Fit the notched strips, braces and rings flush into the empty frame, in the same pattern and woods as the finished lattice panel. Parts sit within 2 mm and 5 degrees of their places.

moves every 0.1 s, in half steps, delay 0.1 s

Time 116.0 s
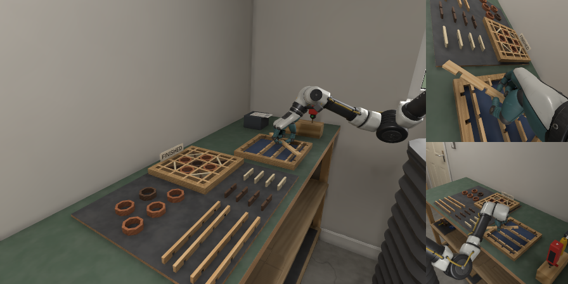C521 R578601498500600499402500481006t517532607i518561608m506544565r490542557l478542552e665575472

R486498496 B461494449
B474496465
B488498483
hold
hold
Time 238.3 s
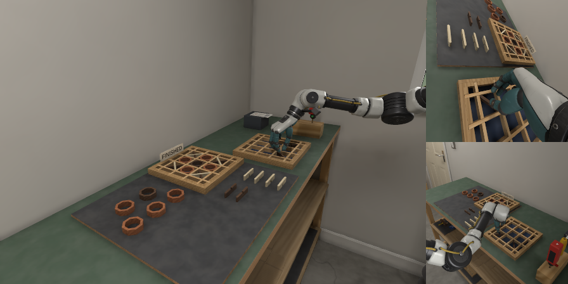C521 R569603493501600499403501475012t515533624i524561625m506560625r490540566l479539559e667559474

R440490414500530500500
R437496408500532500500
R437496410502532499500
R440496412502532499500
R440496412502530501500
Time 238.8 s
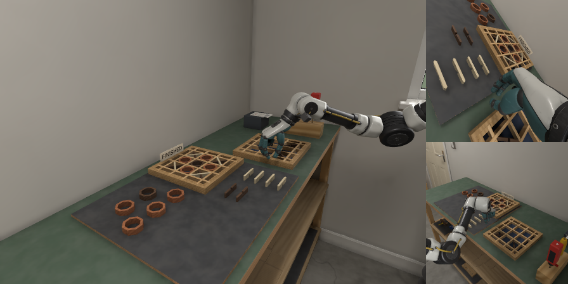C521 R554602471501600498400501502012t515533624i524561625m506560625r490540566l479539559e654572455

R440496412502530501500
R440496412502532499500
R438494412502532499500
R438494412502532501500
R439492410502532501500
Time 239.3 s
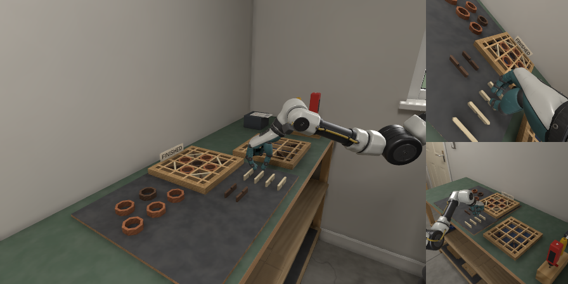C521 R538602448501600499405501530012t515533624i524561625m506560625r490540566l479539559e637574427

R442492413502530499500
R448490424502526499500
R456492436502524501500
R469498453501518502500
R479504467501510502500
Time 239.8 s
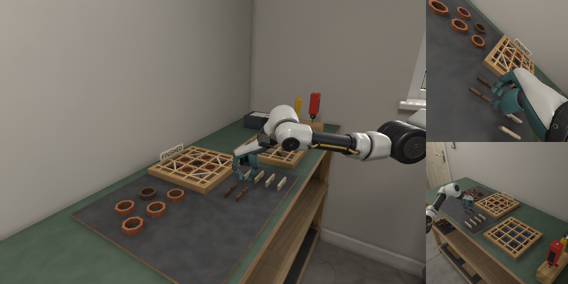C521 R524601427500600500415500553012t515533624i524561625m506560625r490540566l479539559e625563406

R491502484500506500500
hold
hold
hold
R504510499
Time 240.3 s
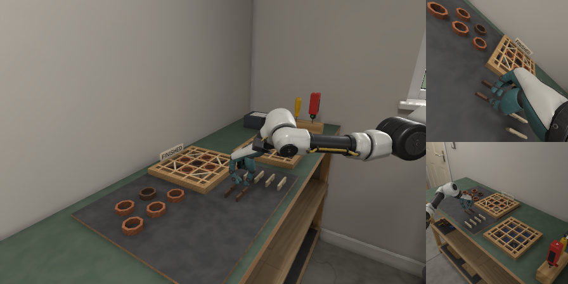C521 R522601425500600500417501556012t515533624i524561625m506560625r490540566l479539559e622560403

R504524499501498502500
R504534499
R502532499
R503526497
R503518497
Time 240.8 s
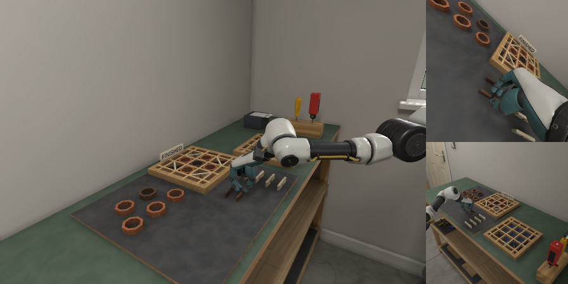C521 R522609425500600500417500555012t515533624i524561625m506560625r490540566l479539559e623561404

R503508497
hold
hold
Rt501507500i498497500m499496500
Ri498494498
Rt501509499i498493498m499495500
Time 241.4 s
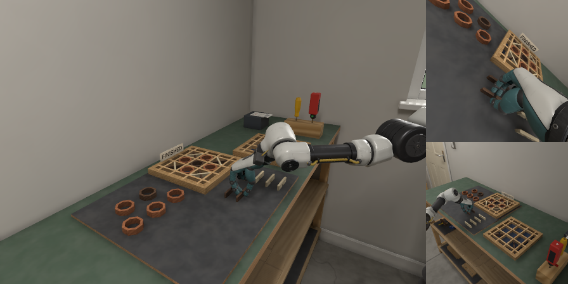C521 R522611425500600500417500555007t515536624i522559625m505558625r490540566l479539559e623561404

Rt501507498i499493497m499495498
Rt501511496i499493497m499494497
Rt501513495i499493497m499493496
Rt501515495i499493497
hold
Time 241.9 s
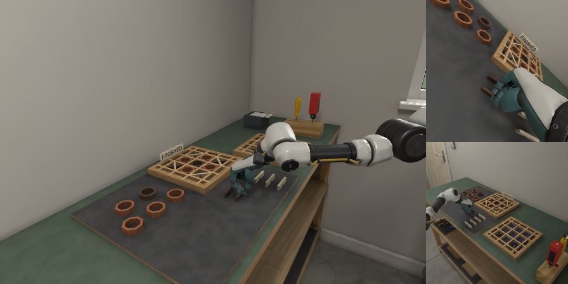C521 R522611425500600500417500555001t516539624i521556624m503555624r490540566l479539559e623561404

Rt501515494m501494498
Rt500516494i500493497m501495498
hold
hold
R502482499
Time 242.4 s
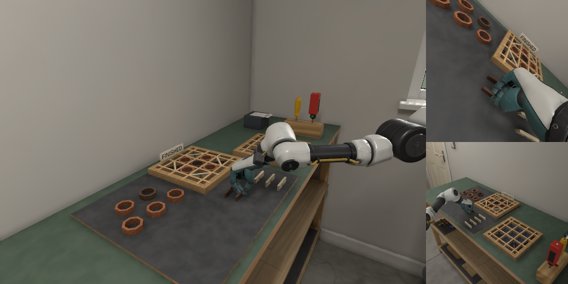C521 R522611425500600500417500555001t515540624i521557624m503555625r490540566l479539559e623561404

R506466505500498500500
R516452518498490501500
R527450536498482501500
R538462555496474501500
R544476570496468501500
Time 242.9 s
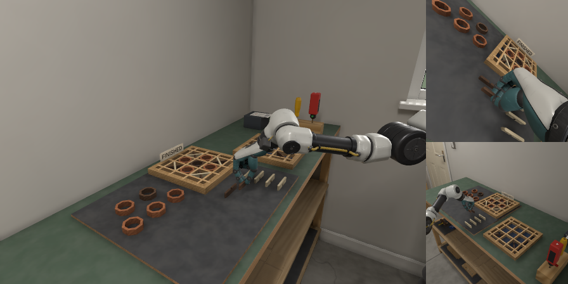C521 R525602430499600499412500548001t515540624i521557624m503555625r490540566l479539559e625564407

R550490575496466501500
R549494573494466502500
R545496566494468502500
R541494559496470501500
R533494548496476501500
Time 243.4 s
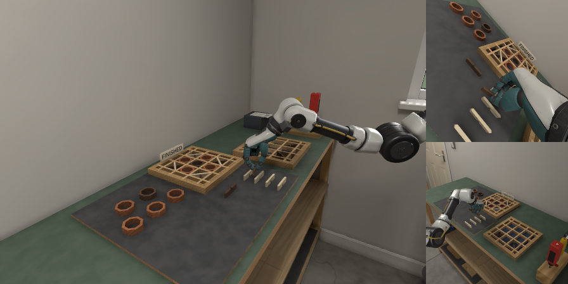C521 R537601449499600494402500520001t515540624i521557624m503555625r490540566l479539559e635572427

R526496536496484499500
R514496519498490499500
hold
hold
hold
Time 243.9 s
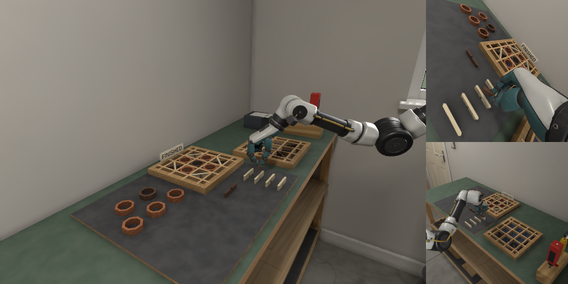C521 R541600456500600492400501509001t515540624i521557624m503555625r490540566l479539559e639572438

B502493497
B505481493
B508467489
B511457485
B513451483
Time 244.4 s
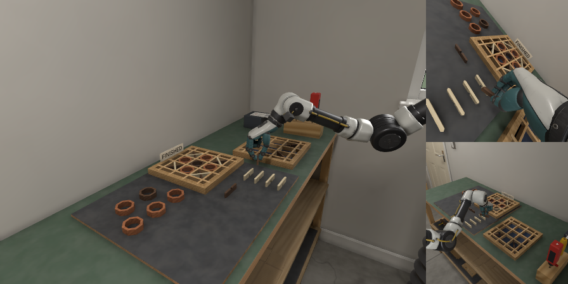C521 R541600468500600493401501511001t515540624i521557624m503555625r490540566l479539559e639572446

B513448482
B512450482
B511457484
B509466487
R503492489 B505477492
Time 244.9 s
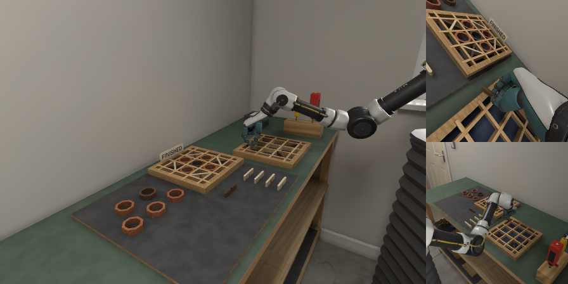C521 R541601507499600492402501518001t515540624i521557624m503555625r490540566l479539559e638572476

B502490497
hold
hold
hold
hold
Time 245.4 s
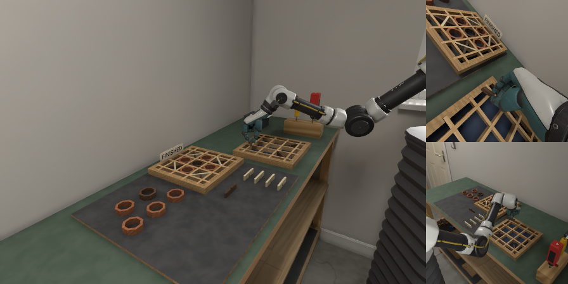C521 R542600510499600492402501519001t515540624i521557624m503555625r490540566l479539559e638572483

hold
hold
hold
hold
hold
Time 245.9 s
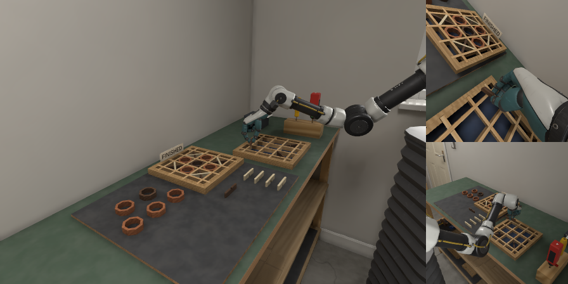C521 R542600511499600492402501519001t515540624i521557624m503555625r490540566l479539559e638572483

hold
R512496511501494502500
R523496527499488502500
R535496540497480503500
R542496548495476504500
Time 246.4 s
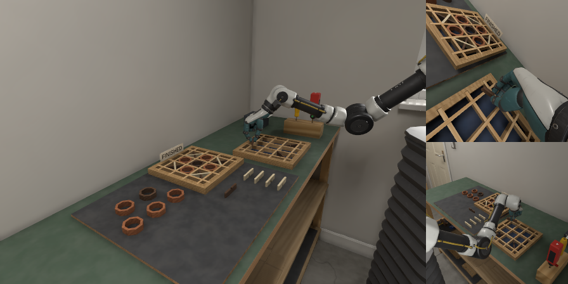C521 R544600515499600491401500513001t515540624i521557624m503555625r490540566l479539559e640572487

R549496558495472504500
R552496562495470506500
R555496563495468506500
R551496560495470504500
R545500553495474504500
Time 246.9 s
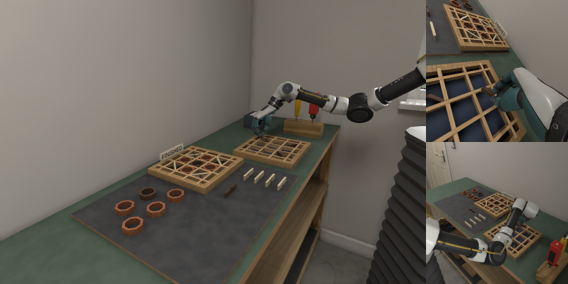C521 R557601531498599487401496486001t515540624i521557624m503555625r490540566l479539559e651565504

R536506543495478504500
R525514528496484501500
R515518514498492501500
R507512504500496500500
hold
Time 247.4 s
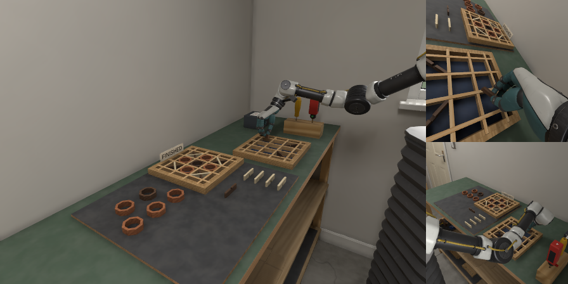C521 R563605540499599483404494472001t515540624i521557624m503555625r490540566l479539559e652558511

hold
hold
R501496496502498493500
R500498494504496486500
R498500494505498488500
R501506498
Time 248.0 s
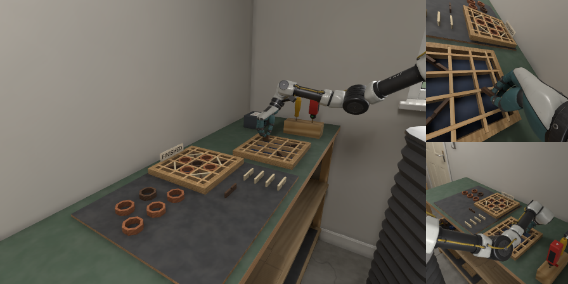C521 R563605540504599485405499470001t515540624i521557624m503555625r490540566l479539559e648557509

R504508499
R504504501
R501502504502500501500
R499498504506500500500
R500498500515500502500
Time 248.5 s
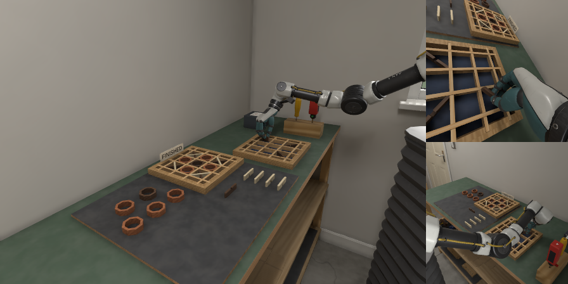C521 R563607541506599486405501470001t515540624i521557624m503555625r490540566l479539559e646557508

R502498493520500504500
R506500492518500505500
R506500494511500503500
R503502497
R501502496
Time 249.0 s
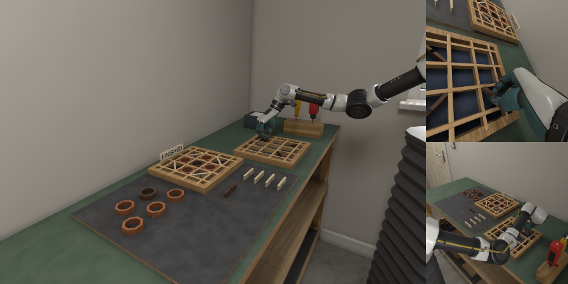C521 R564608541503600499404503471001t516540624i521557624m503555625r490540566l479539559e652562508

R501504496
R503504495
R503504497
R503502497
hold
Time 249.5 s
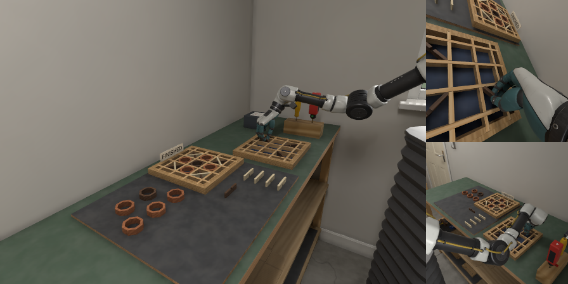C521 R563610541503600500404503471001t516540624i521557624m503555625r490540566l479539559e652562507

R501498496
hold
hold
hold
Rt499502499i500496498m501498499
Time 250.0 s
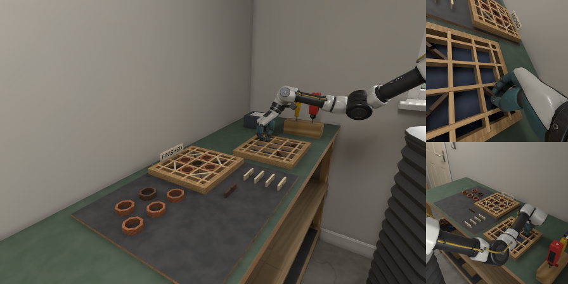C521 R563611540503600500404503471001t516540624i521557624m503555625r490540566l479539559e651563507

Rt501500500i500499500m500499500
Rt500498500i500502500m499502500
Rt500498500i500503500m499503500
hold
hold
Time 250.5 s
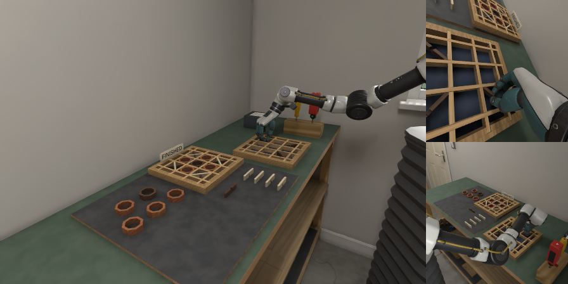C521 R563611540503600500404503471005t516537624i521559624m503557625r490540566l479539559e651563507

Rt499497500i501500501m502501500
R502492499i502499501m502502500
R502488499t499497500i502500501m502502500
R503484497m502501500
R500474494500502500500t500499500
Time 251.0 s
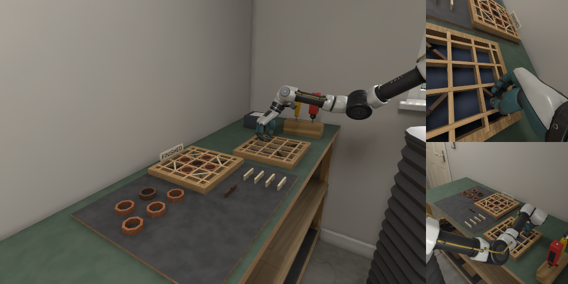C521 R563610541503600500404503471011t515534624i523559625m505560625r490540566l479539559e651562507

R497464489500504500500
R487460477500514500500
R476466463500522500500i500501500
R466480450501530502500
R460490443501534502500
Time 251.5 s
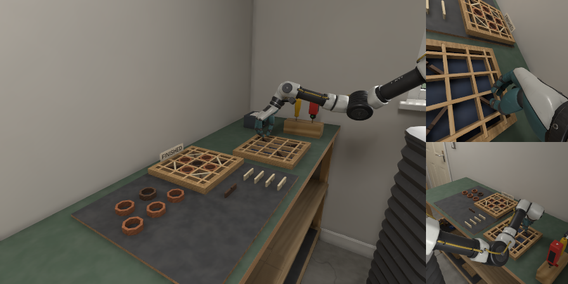C521 R560603536503600499402503480012t515533624i524560625m506560625r490540566l479539559e652564506

R459496439501536502500
R459496441502536501500
R459496441502536501500
R459496441501538502500
R460496443500536500500
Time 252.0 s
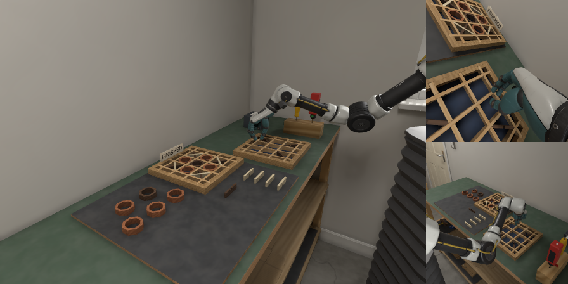C521 R550602521502600499401502512012t515533624i524561625m506560625r490540566l479539559e645572491

R460498443502536499500
R459496441502536501500
R459498441502536501500
R459496441502536501500
R460496443502536499500
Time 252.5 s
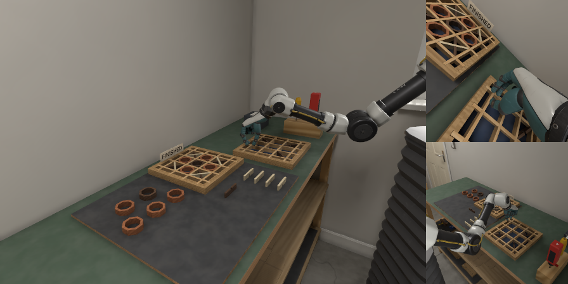C521 R539602506501600499410501544012t515533624i524561625m506560625r490540566l479539559e634574471

R462496445502534499500
R467494452502532501500
R473496460501526502500
R480496468501518502500
R490496482500510500500
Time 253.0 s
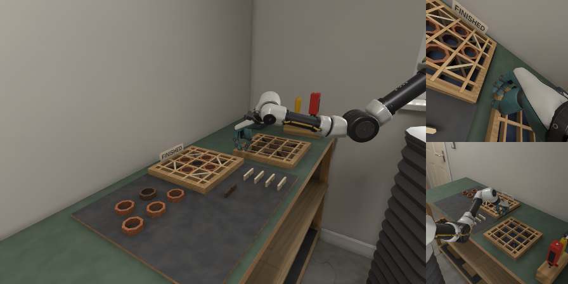C521 R529602493500600500427500568012t515533624i524561625m506560625r490540566l479539559e624568456

hold
hold
B500501501
B500509509
B500524524
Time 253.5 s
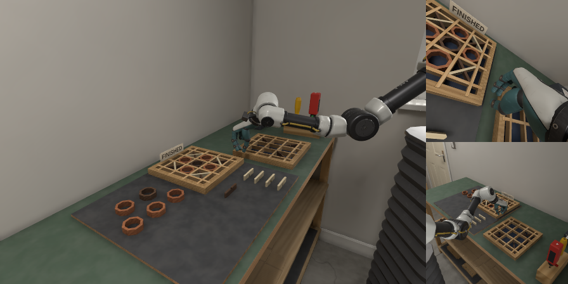C521 R528602491500600500430500571012t515533624i524561625m506560625r490540566l479539559e622566454

B500538539
B500547547
B500549549
B501544544
B501530531
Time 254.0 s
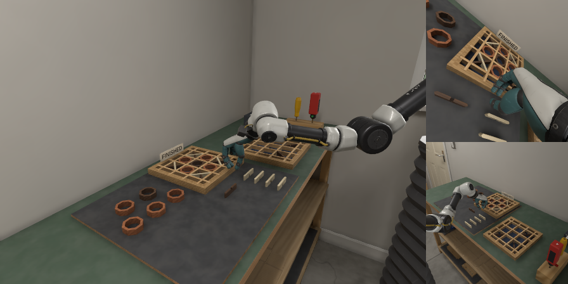C521 R516602446500600500420500560012t515533624i524561625m506560625r490540566l479539559e615566424

B500514515
hold
hold
R500498500500500500500
hold
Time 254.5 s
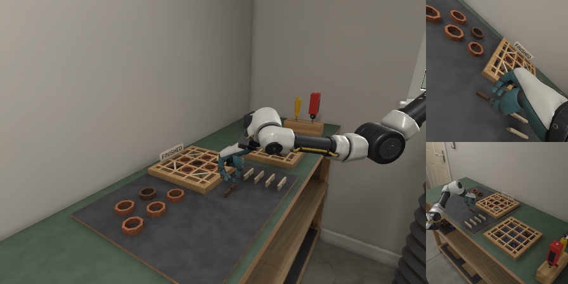C521 R513602431500600500417500556012t515533624i524561625m506560625r490540566l479539559e613566414

hold
hold
hold
hold
hold
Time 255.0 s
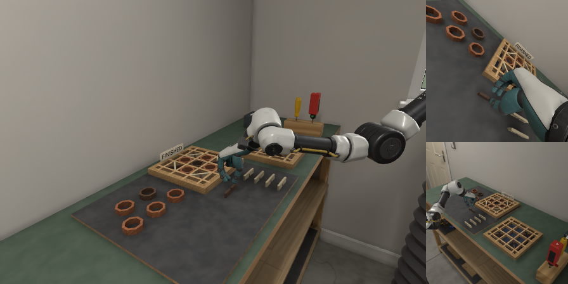C521 R513602429500600500417500556012t515533624i524561625m506560625r490540566l479539559e613566413

hold
R502508501
R506520505
R506518506
hold
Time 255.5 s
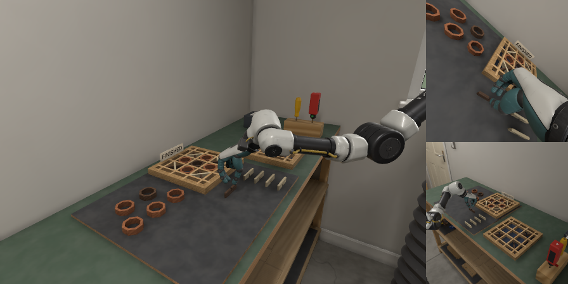C521 R513604430500600500417500556012t515533624i524561625m506560625r490540566l479539559e613567413

hold
hold
R501504498
R501514498
R501518498
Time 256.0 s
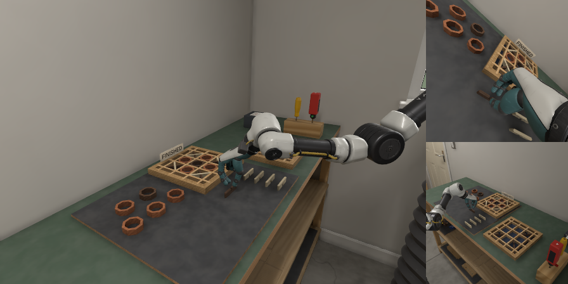C521 R513606431500600500417500556012t515533624i524561625m506560625r490540566l479539559e614567414

R503516497
R503514497
R501508498
R502502499
R502498499
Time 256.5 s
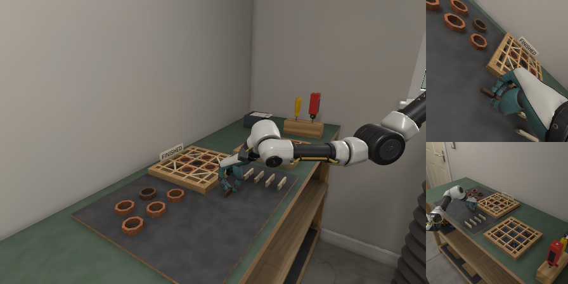C521 R513611430500600500417500556012t515533624i524561625m506560625r490540566l479539559e614567414

hold
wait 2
Rt501508499i498494498m499496500
hold
Rt501508499i498495499m499496500
Rt501508499i499496499m499495499
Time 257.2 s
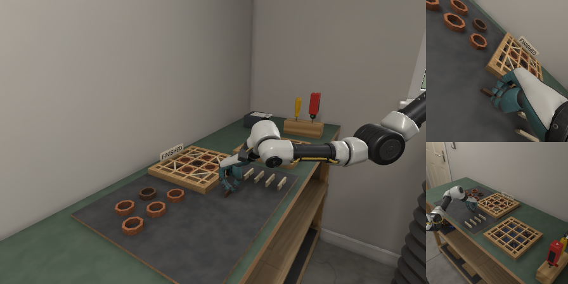C521 R513611431500600500417500556004t516538624i522557624m505557625r490540566l479539559e614568414

Rt501509498m499495498
Rt501511497i499494498m499494497
Rt501515495m500493497
Ri499493498m500493497
Rt500515494i500493497m500493496
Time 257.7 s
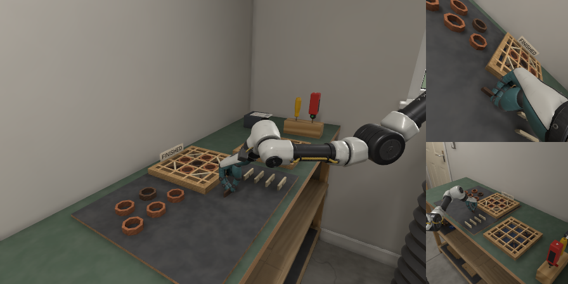C521 R513611431500600500417500556001t516540624i521557624m504556625r490540566l479539559e614567414

hold
hold
hold
R504478501
R507460508498502501500
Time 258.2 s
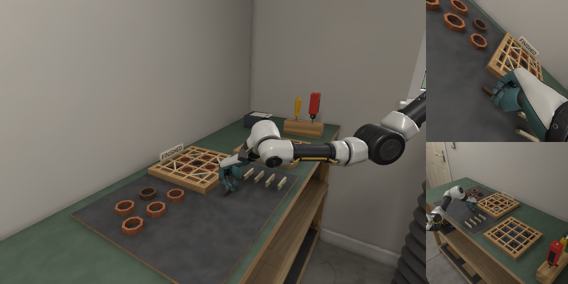C521 R513611431500600500417500556001t515540624i521557624m503555624r490540566l479539559e614567414

R515448529499508502500
R524448551498514501500
R533464576496518501500
R542482596495522504500
R546496603497524503500
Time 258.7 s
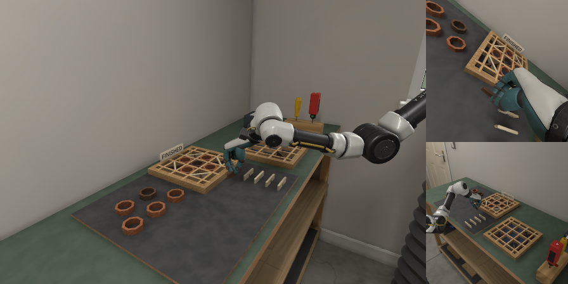C521 R518601444499600498423501564001t515540624i521557624m503555624r490540566l479539559e615569420

R546496603497524503500
R545496601497524503500
R545496601497524503500
R546496603497526503500
R546496603497526505500
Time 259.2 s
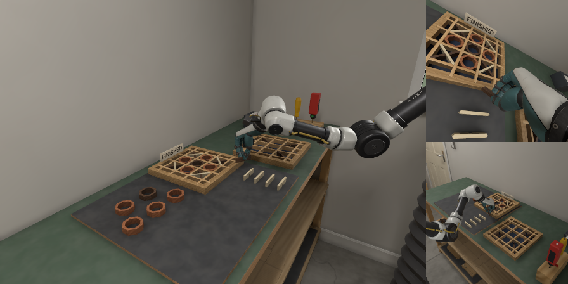C521 R529601472495600495440501580001t515540624i521557624m503555624r490540566l479539559e623574439

R546496603497524505500
R545496601497524505500
R545494601497524505500
R547496599497524505500
R542500590499522504500
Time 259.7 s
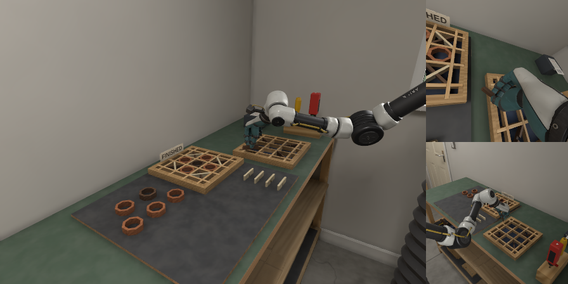C521 R540601500489599493459502591001t515540624i521557624m503555624r490540566l479539559e632571459

R535504575499518504500
R524514551499512502500
R514520527500508500500
R507514508
hold
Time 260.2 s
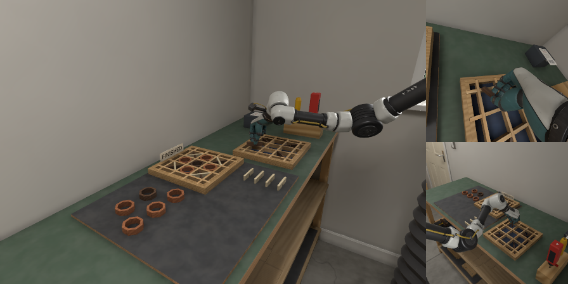C521 R546605515486599494471502596001t515540624i521557624m503555624r490540566l479539559e637568469

hold
hold
hold
R502504499498498501500
R502508499498496501500
R504508499
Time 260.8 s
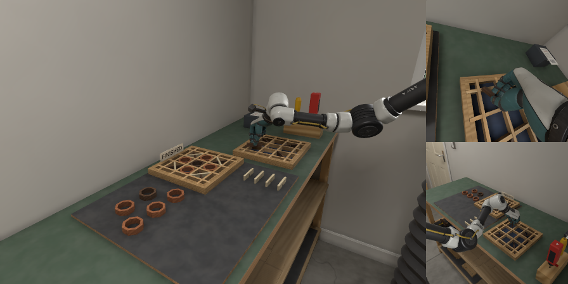C521 R546606515486599493470503595001t515540624i521557624m503555624r490540566l479539559e637568469

R504504499500498500500
R506502498499500498500
R508500500500500494500
R504498499502500487500
R499500498504500480500
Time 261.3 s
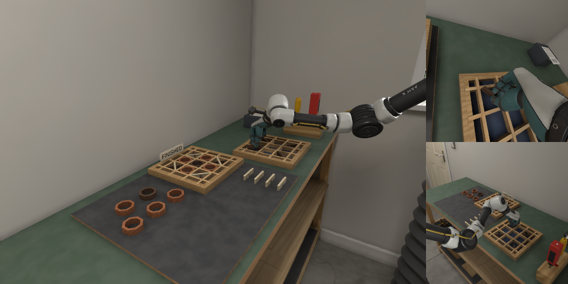C521 R547608515489599493469504595001t516540624i521557624m503555624r490540566l479539559e637568469

R498500494505500482500
R500500494503500489500
R501500496
R502502499
R502504499
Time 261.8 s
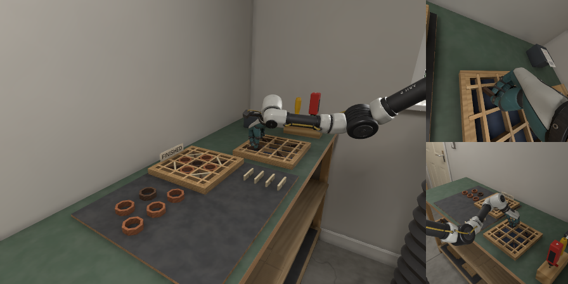C521 R546609515500600495469505595001t516540624i521557624m503555624r490540566l479539559e630567464

R499504498
R501504498
R501502498
hold
hold
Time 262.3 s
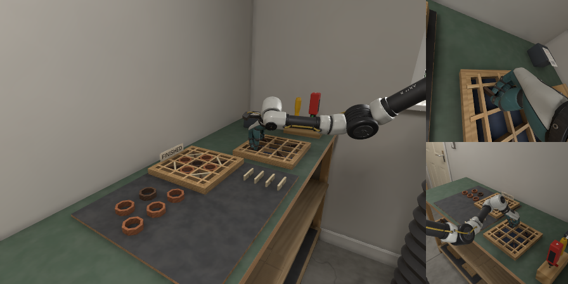C521 R546611515500600495469505595001t516540624i521557624m503555624r490540566l479539559e629567463

hold
hold
hold
R501494498
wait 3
Rt499502500i500496499m501498500
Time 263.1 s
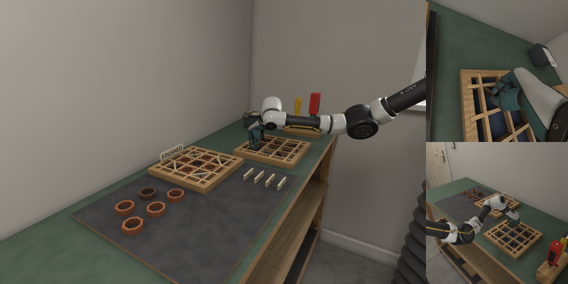C521 R546611515500600495469505595001t516540624i521557624m503555624r490540566l479539559e629567463

Rt500499500i500499500m500499500
Rt500498500i500502500m499502500
R503496497t500499499i500503500m499503499
Ri500503500
Rm500501500
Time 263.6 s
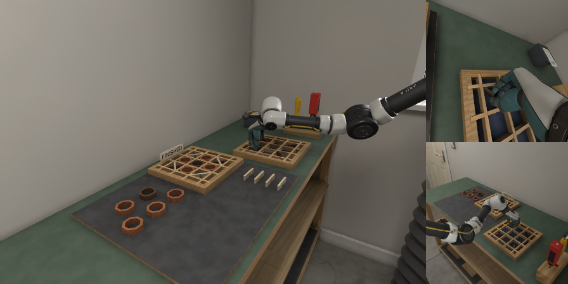C521 R546611515500600495469505595006t516538624i521559624m502557624r490540566l479539559e629567463

Rt500496500i501500500m502501501
R502492499m502501501
R502488499i502499501m502502501
R503484497t499498500i501500501m502502500
R504474493m502501500
